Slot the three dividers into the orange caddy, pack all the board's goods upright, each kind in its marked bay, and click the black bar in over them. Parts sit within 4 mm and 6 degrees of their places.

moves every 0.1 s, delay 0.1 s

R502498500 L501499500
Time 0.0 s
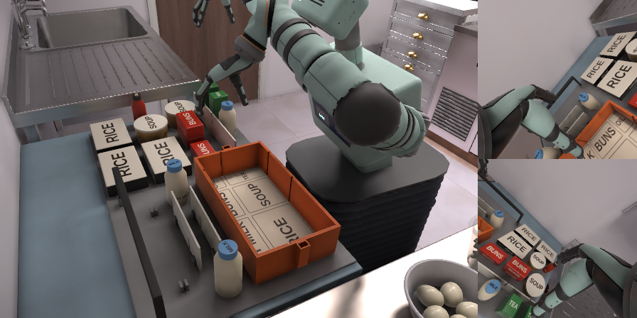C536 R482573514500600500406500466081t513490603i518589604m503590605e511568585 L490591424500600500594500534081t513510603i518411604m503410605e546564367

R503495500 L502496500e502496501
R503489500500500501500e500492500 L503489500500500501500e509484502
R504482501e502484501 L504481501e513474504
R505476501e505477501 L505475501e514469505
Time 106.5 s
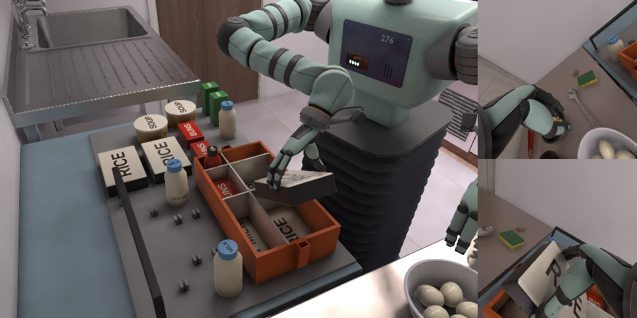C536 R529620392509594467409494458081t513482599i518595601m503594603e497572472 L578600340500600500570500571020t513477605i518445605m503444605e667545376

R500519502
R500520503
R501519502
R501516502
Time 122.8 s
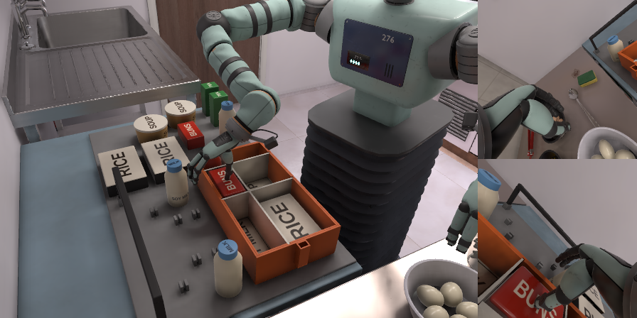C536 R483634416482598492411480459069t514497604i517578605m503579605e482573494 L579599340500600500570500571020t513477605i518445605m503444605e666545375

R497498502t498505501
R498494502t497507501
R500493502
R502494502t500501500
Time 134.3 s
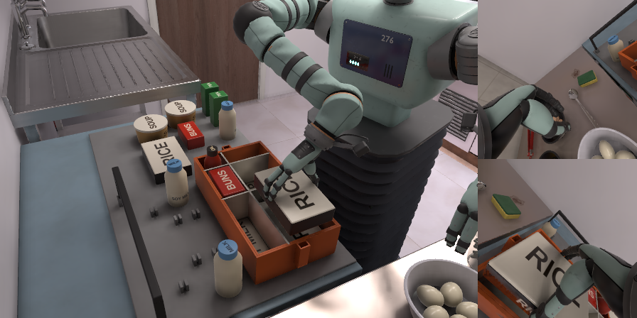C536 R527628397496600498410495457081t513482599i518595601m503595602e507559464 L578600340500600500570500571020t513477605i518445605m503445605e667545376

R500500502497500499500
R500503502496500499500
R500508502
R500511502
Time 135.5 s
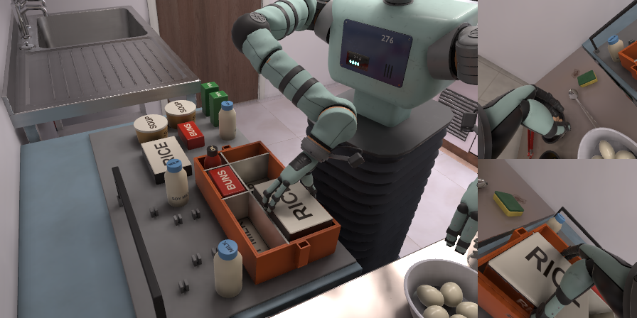C536 R527636397497600493410495458081t513482599i518595601m503595602e506565464 L578599340500600500570500571020t513477605i518445605m503444605e667545376

Rt499500500i500500501m500500501
Rt500499499i500501499m500501499
Rt499498499i500501499m500501499
Rt500497498i500503497m500504497
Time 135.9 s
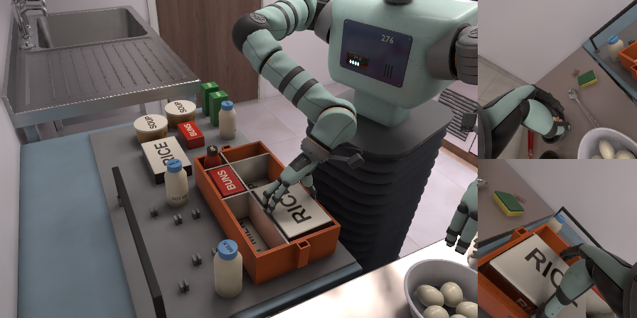C536 R527636397497600493410495458081t512482599i518596601m503595602e506565464 L578599340500600500570500571020t513477605i518445605m503444605e667545376

Rt500496497i500505496m500506496
Rm500505497
hold
Ri500501500
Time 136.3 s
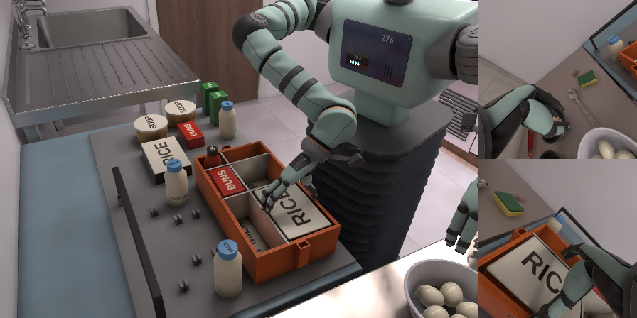C536 R527636397497600493410495458081t512478596i518600597m503601598e506565464 L578600340500600500570500571020t513477605i518445605m503445605e667545376

hold
hold
R500494502
R500489502
R500481501t501500500
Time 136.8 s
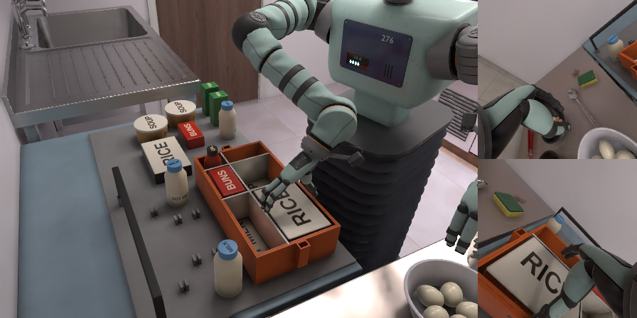C536 R527634397497600493410494458081t512477596i518601597m503601598e506564464 L578600340500600500570500571020t513477605i518445605m503444605e667545376

R501474501
R501472502
R500474502
R500481501
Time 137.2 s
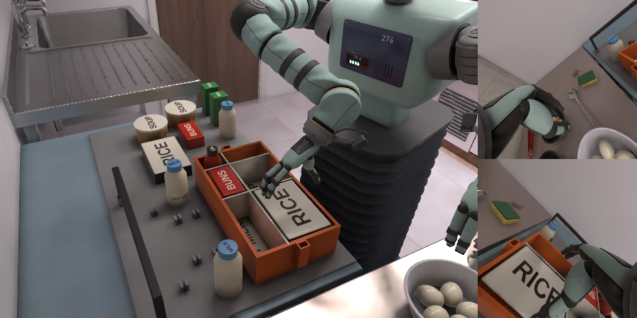C536 R527624397497600493410494458081t513478596i518601597m503601598e505557465 L578599340500600500570500571020t513477605i518445605m503444605e667545376

R500488501
hold
R500497502
hold
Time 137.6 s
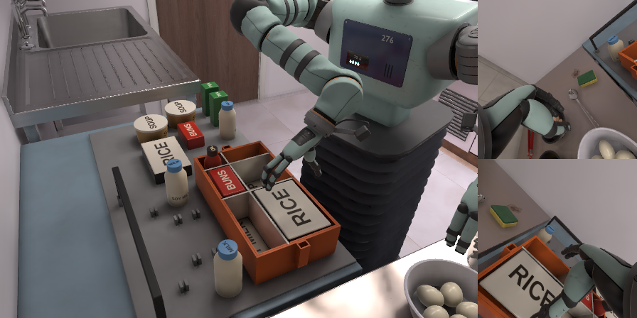C536 R527621397497600493410495458081t513478596i518601597m503601598e505555466 L578600340500600500570500571020t513477605i518445605m503444605e667545376

hold
B500499499
B499493495
B497481487
R498498504 B495468478
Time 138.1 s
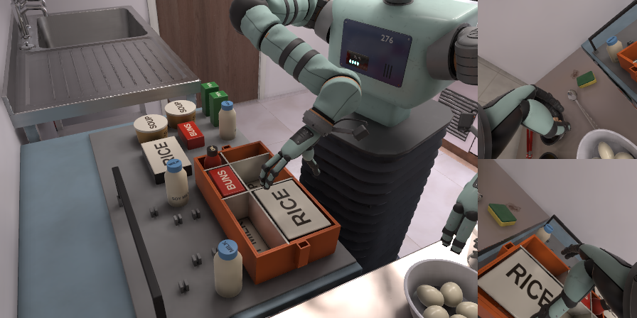C536 R524621400497600494409494459081t513478596i518601597m503601598e502555471 L575600343499600501572500570020t513477605i518445605m503444605e662545378

B494456470
B492447464
B491442460
B490441459
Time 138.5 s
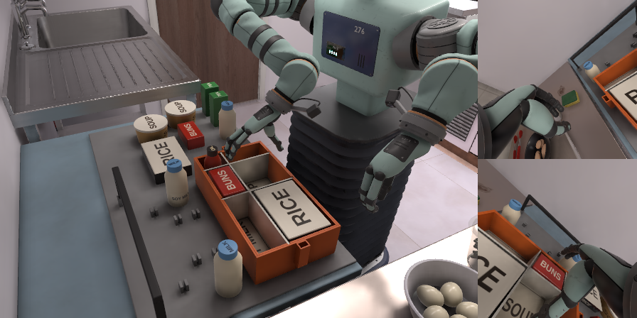C536 R502621430497600493405495469081t513478596i518601597m503601598e489555501 L546599368500600500579500562020t513477605i518445605m503444605e638545391

B490443460
B491447463
B493455469
B495466477
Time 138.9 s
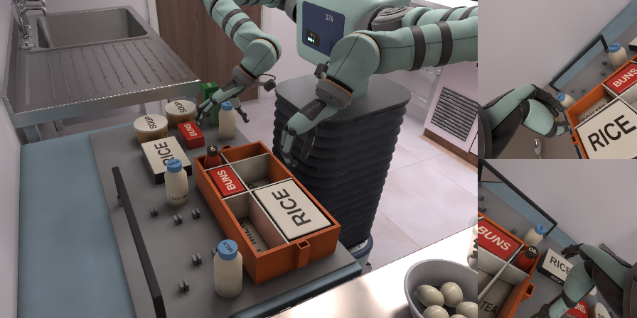C536 R485621462496600493402495480081t513478596i518601597m503601598e480555533 L522599395500600500585500553020t513477605i518445605m503444605e616545408

B497479485
B499491494
hold
hold
